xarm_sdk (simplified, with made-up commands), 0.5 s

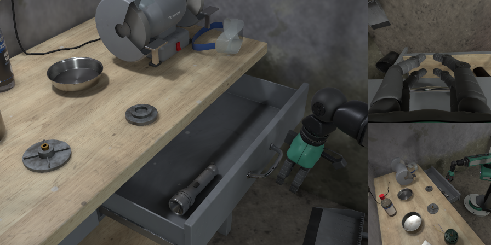R 517 275 750, 14 16 -98, -73 68 0, 14, tips 18 -15 147, 18 15 147, -18 15 147, -18 -15 147. Camera -236 654 1509, 80 -12 -59, -16 -99 -1
arm.set_servo_cartesian([516.6, 275.1, 750.2, 179.8, 12.3, -132.9])
arm.set_gripper_position(94)
arm.move_thumb(18.5, -15.1, 146.7)
arm.move_index(18.4, 14.9, 146.6)
arm.move_middle(-18.4, 14.6, 146.7)
arm.move_ring(-18.4, -14.7, 146.5)

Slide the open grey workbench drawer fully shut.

arm.set_servo_cartesian([516.5, 275.2, 728.3, 179.8, 12.8, -132.9])
arm.set_gripper_position(93)
arm.move_thumb(18.5, -14.9, 147.0)
arm.move_index(18.4, 14.7, 146.8)
arm.move_middle(-18.4, 14.9, 146.8)
arm.move_ring(-18.4, -15.1, 146.6)
